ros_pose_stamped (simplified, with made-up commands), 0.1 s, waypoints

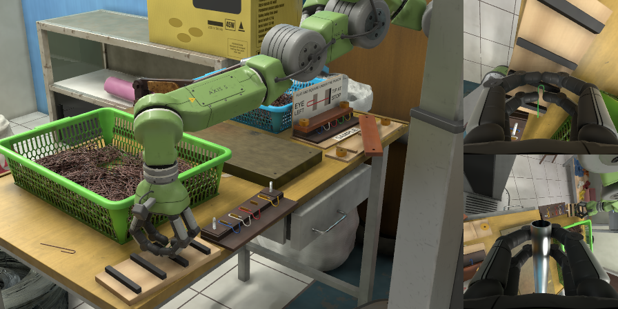R 226 145 281, -45 45 -77, -11 83 55, 0, tips 18 -6 146, 18 2 144, -18 4 145, -18 -4 145. L 30 627 21, -1 1 -100, 79 61 0, 0, tips 18 7 130, 18 -6 130, -18 -10 131, -18 11 131. Base. Camera -819 983 621, 79 -46 -41, -51 -86 -1
right_pose: {position: {x: 0.2257, y: 0.1449, z: 0.2810}, orientation: {x: 0.120, y: -0.933, z: -0.269, w: 0.206}}
right_gripper: {position: 0.0000}
right_thumb: {thumb_x: 0.0184, thumb_y: -0.0063, thumb_z: 0.1464}
right_index: {index_x: 0.0184, index_y: 0.0025, index_z: 0.1444}
right_middle: {middle_x: -0.0184, middle_y: 0.0039, middle_z: 0.1453}
right_ring: {ring_x: -0.0184, ring_y: -0.0041, ring_z: 0.1448}
left_pose: {position: {x: 0.0300, y: 0.6269, z: 0.0215}, orientation: {x: -0.443, y: -0.897, z: -0.003, w: 0.007}}
left_gripper: {position: 0.0000}
left_thumb: {thumb_x: 0.0184, thumb_y: 0.0075, thumb_z: 0.1299}
left_index: {index_x: 0.0184, index_y: -0.0061, index_z: 0.1297}
left_middle: {middle_x: -0.0184, middle_y: -0.0100, middle_z: 0.1307}
left_ring: {ring_x: -0.0184, ring_y: 0.0110, ring_z: 0.1307}
base: {forward: 0.0000, left: 0.0000, turn_left: 0.000}

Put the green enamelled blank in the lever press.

right_pose: {position: {x: 0.2252, y: 0.1452, z: 0.2824}, orientation: {x: 0.117, y: -0.934, z: -0.268, w: 0.206}}
right_thumb: {thumb_x: 0.0187, thumb_y: 0.0274, thumb_z: 0.1223}
right_index: {index_x: 0.0184, index_y: -0.0368, index_z: 0.1107}
right_middle: {middle_x: -0.0184, middle_y: -0.0375, middle_z: 0.1103}
right_ring: {ring_x: -0.0184, ring_y: 0.0365, ring_z: 0.1110}
left_pose: {position: {x: 0.0297, y: 0.6264, z: 0.0413}, orientation: {x: -0.443, y: -0.896, z: -0.003, w: 0.007}}
left_thumb: {thumb_x: 0.0184, thumb_y: 0.0064, thumb_z: 0.1296}
left_index: {index_x: 0.0184, index_y: -0.0039, index_z: 0.1290}
left_middle: {middle_x: -0.0184, middle_y: -0.0060, middle_z: 0.1286}
left_ring: {ring_x: -0.0184, ring_y: 0.0060, ring_z: 0.1284}
base: {forward: 0.0004, left: -0.0001, turn_left: 0.000}
